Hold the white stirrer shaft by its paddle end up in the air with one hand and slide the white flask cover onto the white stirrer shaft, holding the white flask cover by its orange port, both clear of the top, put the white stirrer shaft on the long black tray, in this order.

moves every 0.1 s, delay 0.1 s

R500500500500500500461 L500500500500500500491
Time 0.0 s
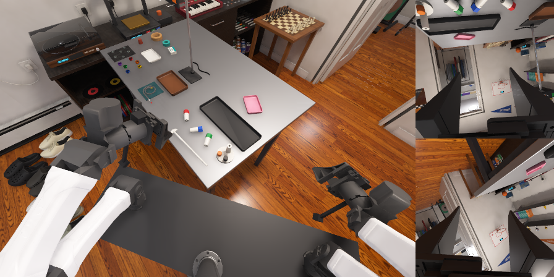C559 R604655308507547588422448534075 L464620334555547569421502561075

R492500504499497499500 L500504503496497500500
R480499510497493497500 L500511508489492500500
R464496518496489494500 L500519514480486499500
R451490524496485491500 L500524519473481499500
R441486525496483488500 L500526522469478498500
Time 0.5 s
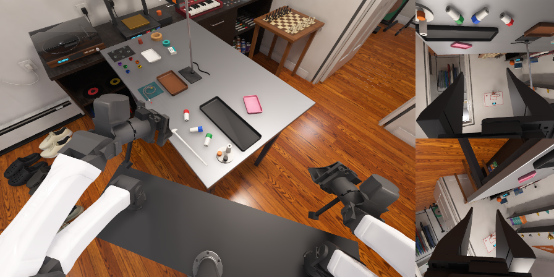C559 R596655311501550586417452529036 L463625336548558566415511551066

R436487520497482488500 L501527523467476498500
R433489514498482488500 L501530521465476498500
R431490511499481488500 L500534520463475499500
R430489512500481487500 L499534520464475499500
R430491515501481487500 L499533520464475499500
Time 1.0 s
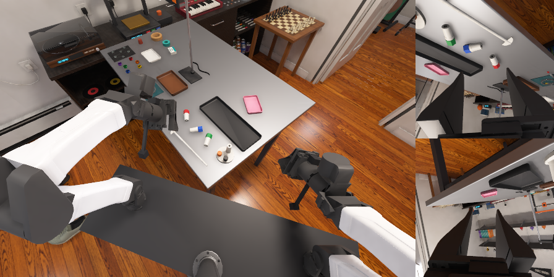C559 R568651318486554583405469505036 L464638345530585543405529508066

R429495515502480487500 L499532521464475499500
R430498515502480487500 L500531521464475499500
R429501514503480487500 L502530521464475499500
R429504513504481488500 L503530520463475499500
R433506510505483489500 L503529519465476498500
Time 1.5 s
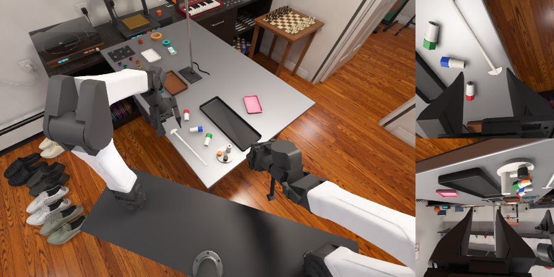C559 R539650324473557578404487476036 L464651354522598503411521460066

R442508506505485491500 L503527518469479498500
R456506503504489493500 L503521515475483498500
R470504503503492496500 L503515512482488499500
R483501503 L502509507489492499500
R491499504502498499500
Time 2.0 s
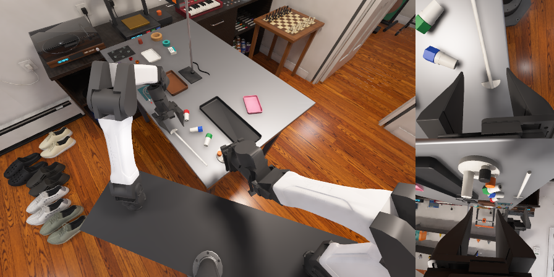C559 R520653325466557575409499459036 L465660361526593473425502434066

L500503502
hold
L500501501498499499460
R493502508501501501500 L499508500498497499500
R489510516500502503500 L497518499498495499500
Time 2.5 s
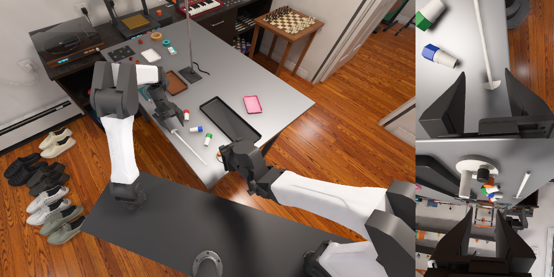C559 R519653325465557575409500458036 L465661361527592471426501432050

R486520522499502504500 L496527498498493499500
R486528523 L496532495498493499500
R489528523 L497530494497494499500
R492524522 L498524495498495500500
R493517520 L499519497498496500500
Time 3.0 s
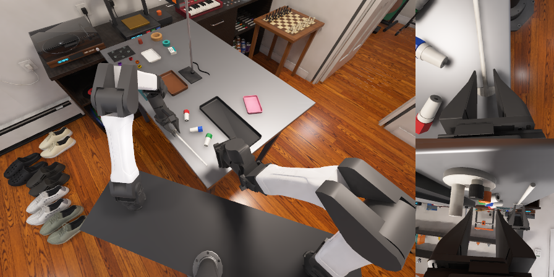C559 R514664333465557574408496460036 L464671361530591472432500427026

R493512518 L500516497
R495508514 L501516496
hold
L499515496498499500500
hold
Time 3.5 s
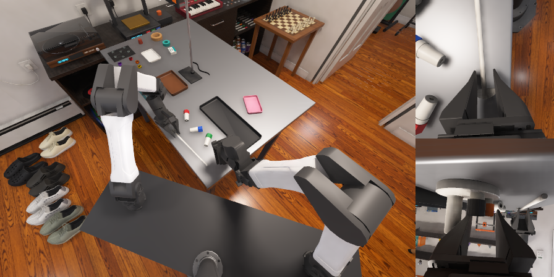C559 R513668337465557575408496460036 L464672361531591473434501425026

hold
R498500504501499500464 L500516496499499501474
hold
hold
hold
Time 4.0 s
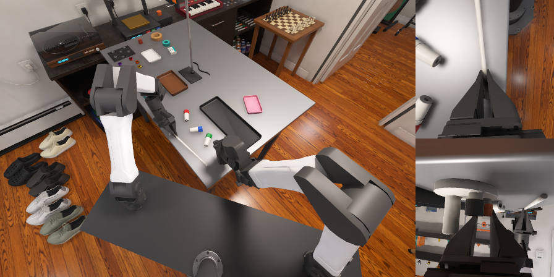C559 R512668337465557574408496460019 L463672360532590471435499424007

L501515501501501501500
hold
hold
R499500504501500500510
R499500504501500500507
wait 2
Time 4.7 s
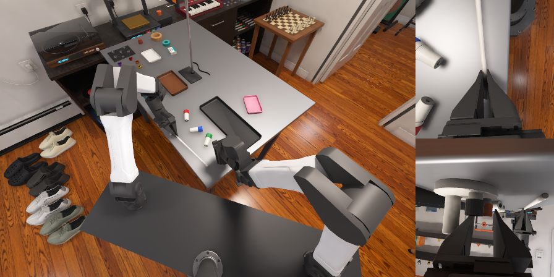C559 R512667337465557574408496460026 L464672359532590471435499424007

R499501503
R500503498
R502504495500500500474
R504505494
R504506494
hold
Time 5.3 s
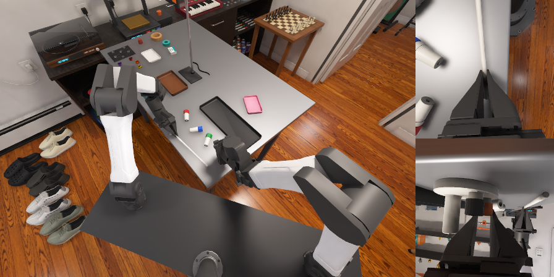C559 R512667337464555575409495460019 L464672359532590471435499424007

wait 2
R504508492497500498510
R505510491497500497507
R506512489496500496500
R505511490496500497500
hold
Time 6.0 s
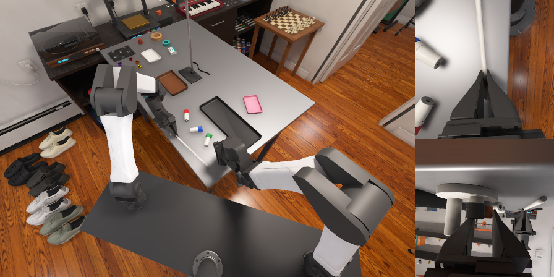C559 R513669336465557574409496460026 L464672359533590471435499424007

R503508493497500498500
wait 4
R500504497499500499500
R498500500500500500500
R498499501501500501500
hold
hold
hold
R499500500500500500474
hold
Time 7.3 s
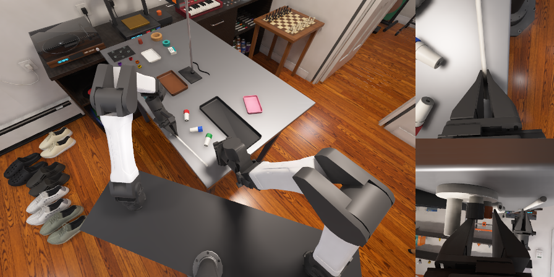C559 R513668336465556575409496460026 L464672359533590471435499424007

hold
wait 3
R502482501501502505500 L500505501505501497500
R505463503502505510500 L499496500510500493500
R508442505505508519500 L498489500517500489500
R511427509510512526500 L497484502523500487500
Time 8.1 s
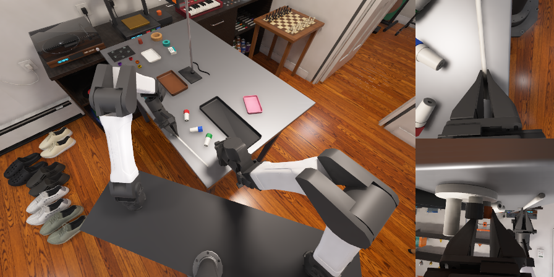C559 R514666335465557574408493462019 L464671359536589474435504424007

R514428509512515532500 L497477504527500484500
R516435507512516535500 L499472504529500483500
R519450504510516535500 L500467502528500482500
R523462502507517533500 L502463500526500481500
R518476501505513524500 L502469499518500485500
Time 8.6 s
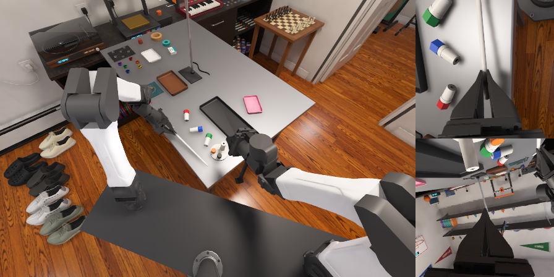C559 R519641338463530588413457477000 L463664359555584505440543433007

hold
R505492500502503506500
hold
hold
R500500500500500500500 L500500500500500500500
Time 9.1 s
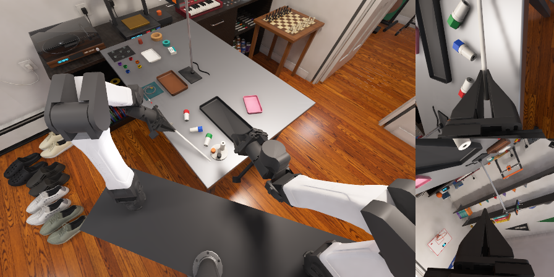C559 R523636338467520592421441485000 L463657359563576516445558440007

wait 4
R499500500500500499536
R493503498498497490500
R486507495495493479500
R477513489493487468500
R472517485493482461500
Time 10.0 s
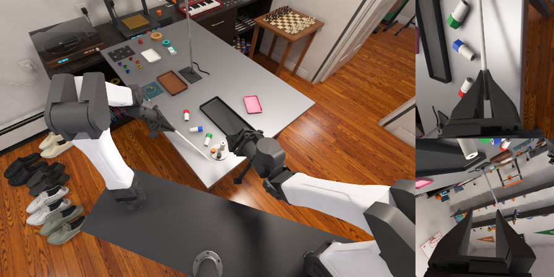C559 R521639337466530589414453483036 L463657359563576516445559440007

R474525484494481461500
R478533485495482465500
R485533488495487474500
R492525491496491483500
R495513496
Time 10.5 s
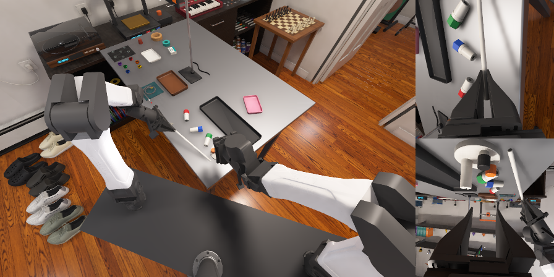C559 R512650330466554577407495463036 L463657359563576516445559440007

R497505499500498496500
hold
hold
R494510508499501501500
R490520514498502502500
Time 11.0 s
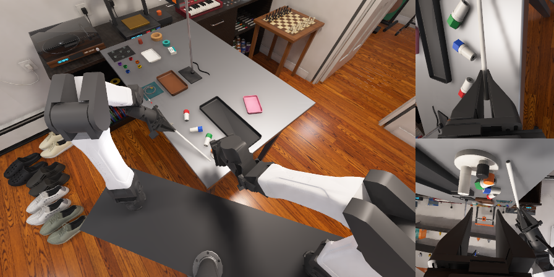C559 R511653330467556576408499461036 L463657359563576516445559440007

R488530519
R489534521
R491530522
R492523521501500501500
R493516517
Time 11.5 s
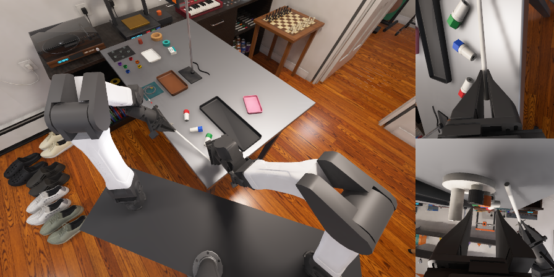C559 R507665336467557575407497462036 L463657359563576516445559440007

R494511514
R496507509
R497504506
hold
hold
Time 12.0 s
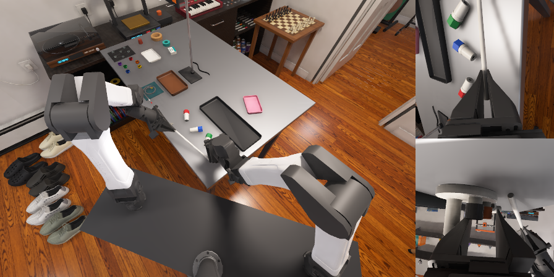C559 R506669340467557576408497462036 L463657359563576516445559440007

R499500504501499501464
hold
hold
R499501503500500500500
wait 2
R502486504501501504500
R505470506502503507500
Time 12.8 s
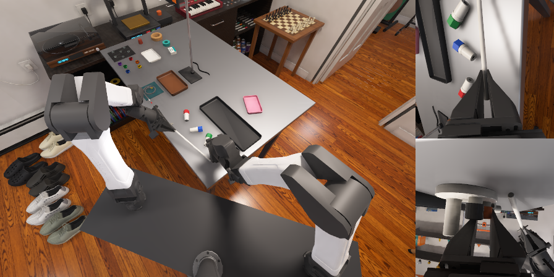C559 R506668340467556575408497462019 L463657359563576516445559440007

R510453507503505512500
R511438509506507517500 L499499501
R511430513509509525500 L499495505500500498500
R511431516510511530500 L498490510500499496500
R515439515511512534500 L497484516501499494500
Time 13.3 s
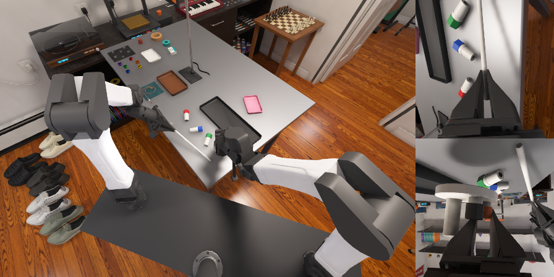C559 R511652342463548580407478470019 L463657359563576516445558440007

R517447514511512534500 L497479521502499493500
R519451511510513535500 L497473525502499491500
R519449511510513535500 L497467528502498489500
R519447511511514536500 L498462531502497487500
R519447511512514536500 L500459533503497486500
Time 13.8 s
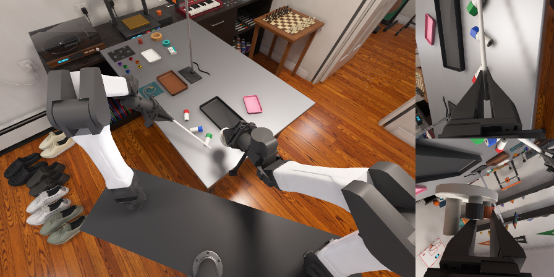C559 R519637346465523591424437486019 L461646370571568520454566441007

R520451510512514535500 L508458534504498485500
R522454509511514534500 L516457533505498484500
R523454509511514535500 L521457527506498485500
R522452508512514535500 L525458521506499486500
R518448509512513536500 L524465515505500487500
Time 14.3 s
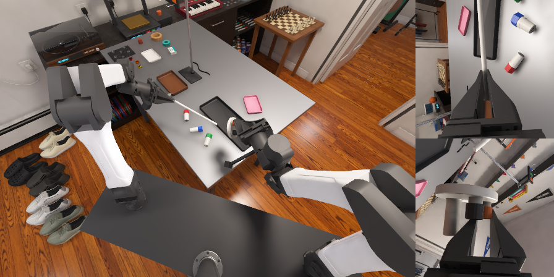C559 R527626349477504597453412493019 L465632382580554527467576444007

R514448510512512535500 L521469512504500489500
R507457512511510529500 L516474509503499491500
R499465513509507521500 L512478505503500493500
R492473512 L509481503503500494500
R490478508507501508500 L508484500
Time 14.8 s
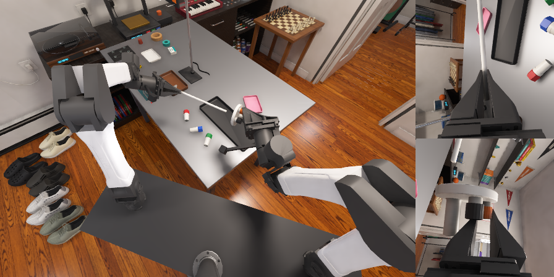C559 R531615353494492600486401491019 L472625386585545529476580445007

L506487499
R496481503506500505500
hold
hold
R498480506508499508500
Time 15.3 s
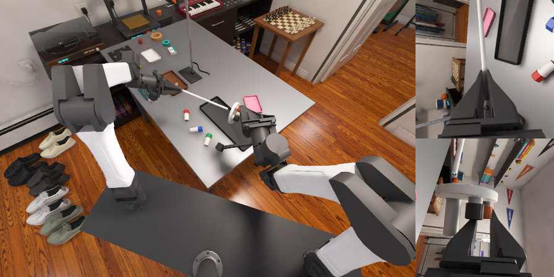C559 R529615354494492599487401491019 L472624387585544530478581445007

R497479511510498511500
R495480514512496512500
R495481515512496512500
R496482514511497511500
R497482511510498510500
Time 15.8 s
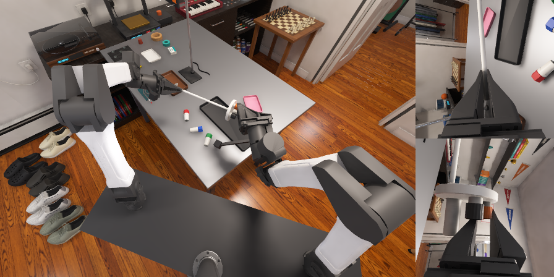C559 R528616359492486599495401486019 L472624387585544530478581445007

R497481507
R498481504508499507500
hold
hold
hold
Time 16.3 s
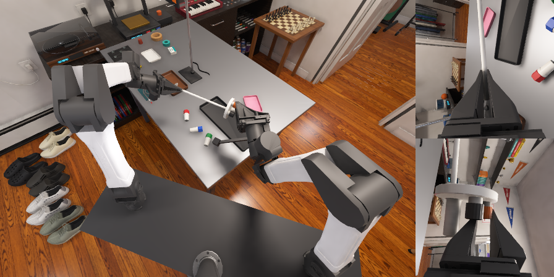C559 R527617361492484598499401484019 L472624387585544530478581445007

R500480500507499503500 L504491498500501497500
R499480500507500501500
R499480500507500502500 L505492498500501497500
L505492498
R500479500507499505500
hold
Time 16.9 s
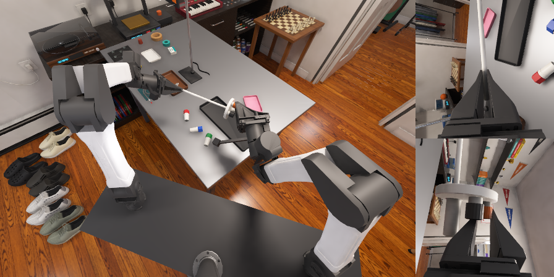C559 R526617361491484598498401484019 L473624387585544529478580445007

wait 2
R501480500507501505500 L504493498
R502480500506501506500
R502480500506500506500 L505494497500502498500
R498480499 L506494497
R497480498507498505500 L507494497
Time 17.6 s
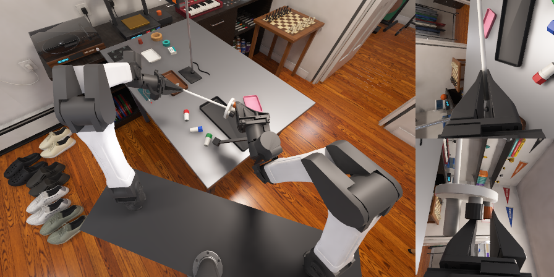C559 R527617361492484598499401484019 L474624387585544529478580445007

L506493497501502498500
L505494498
R498480499506498505500
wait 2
R496477500506499503500
R494475503506500502500
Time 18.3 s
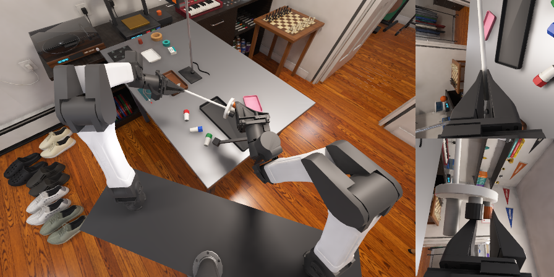C559 R526617361491484598499401484019 L475624386586544528477580445007

R489479506505500501500
R482484508504500502500
R473484513
R466483518505500504500
R461483521
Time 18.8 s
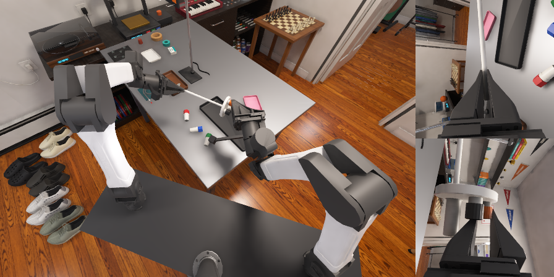C559 R521617364491485599497401485019 L475624386586544528477580445007

R460483521504500504500
R460483521
R459483520503500505500
R458483521
R457484521503500505500
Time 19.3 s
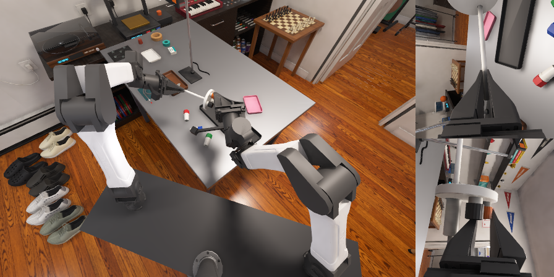C559 R505616372491486599498401486019 L475624386586544528477580445007

R457484521503500506500
R459484519
R466484515502500505500
R473484511
R483484506503499505500
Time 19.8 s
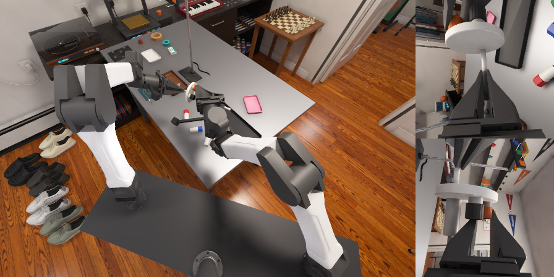C559 R488615382492488599499401488019 L475624386586544528477580445007

R490485502
hold
hold
L503494499500501498529
hold
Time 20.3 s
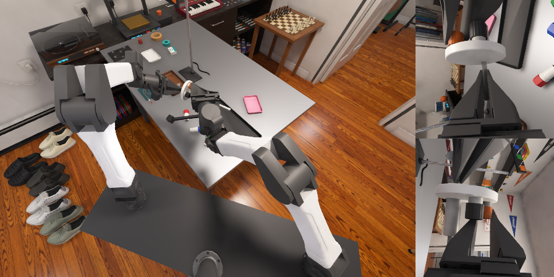C559 R485615383492488599499401488019 L475624386586544528477580445007

hold
hold
L501493498
L493490497
R498483499504500506500 L487487494499502498500
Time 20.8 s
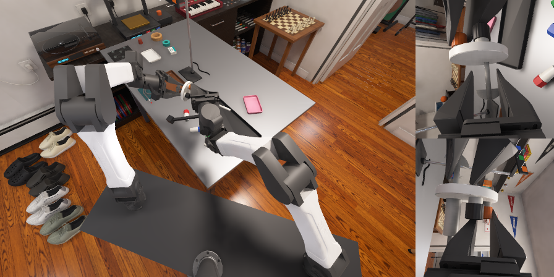C559 R485616383492489599499401489019 L475624386586543528478580445036

R509486502502502508500 L491478485496503498500
R521491506500504510500 L500470475491505497500
R533500508497505512500 L511465467487506497500
R545508511494508514500 L516462464486506498500
R552508513493510516500 L517464467489506498500
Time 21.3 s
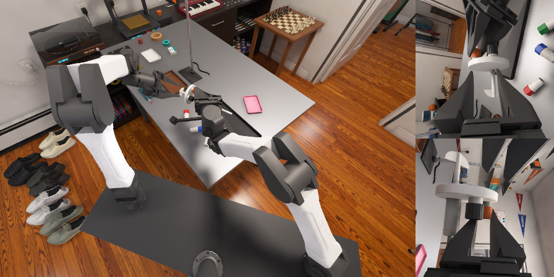C559 R491624385496497600503400497019 L474616377588544517476572435036

R552501514495510517500 L515470473493506499500
R550494515496509518500 L509479483497504499500
R548493515497509518500
R546501514496508517500 L502491497501501499500
R543508513496508516500
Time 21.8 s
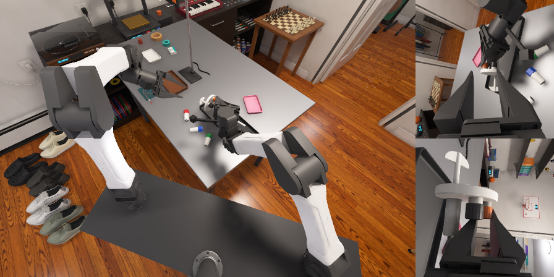C559 R513642390509519598517403517019 L478609369589545507473565429036

R533507513500506514500
R521502514505505512500
R511504512507503509500
R504506510507502507500
R499502508508500506500
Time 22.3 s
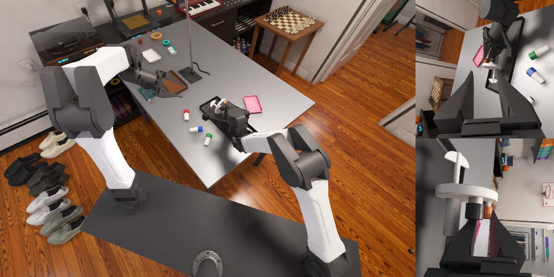C559 R524654393514527595528407523019 L478609369589545507473565429036

R498494509508500506500
R496489508508500506500
R497494505505500504500
R499495505504500503500
R499495505
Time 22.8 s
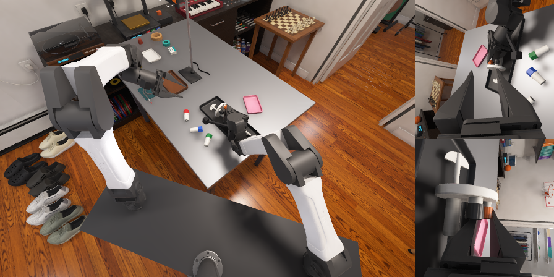C559 R524659393514527595529407522019 L478609369589545507473565429036

hold
hold
R500502501501500501514
R501509499499500500500
R502510499498500500500
hold
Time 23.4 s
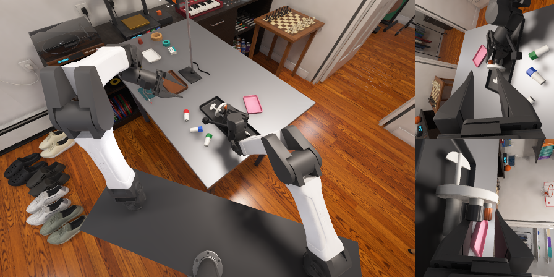C559 R524659393514527595529407522033 L478609369589545507473565429036

hold
R507499495501500501500
R513489489502500501500
R516482479502500501500
R515473472
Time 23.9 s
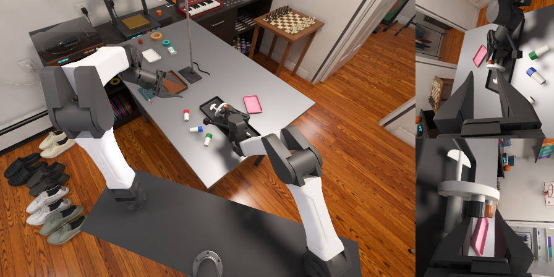C559 R526659392514527595530407522033 L478609369589545507473565429036

R509461464502500501500
R505451459501500501500
R503445457
R502448457
R503459461
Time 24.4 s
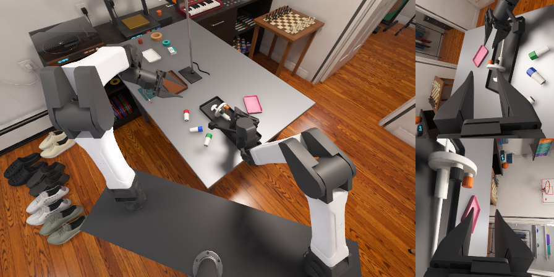C559 R530646377514527595530407522033 L478609369589545507473565429036

R505472467
R504485478
R503493488
hold
hold
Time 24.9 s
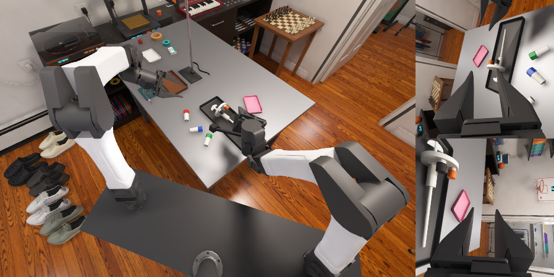C559 R531634366513527595530407522033 L478609369589545507473565429036

hold
hold
hold
hold
hold
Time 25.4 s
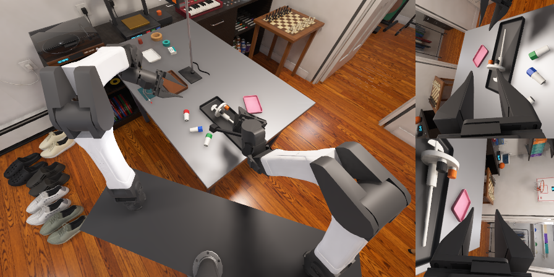C559 R531634366513527595530407522033 L478609369589545507473565429036

hold
hold
hold
hold
hold
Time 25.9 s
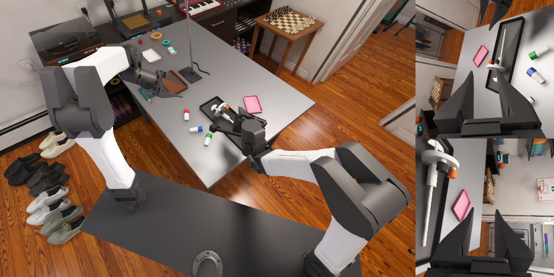C559 R531634366513527595530407522033 L478609369589545507473565429036

done
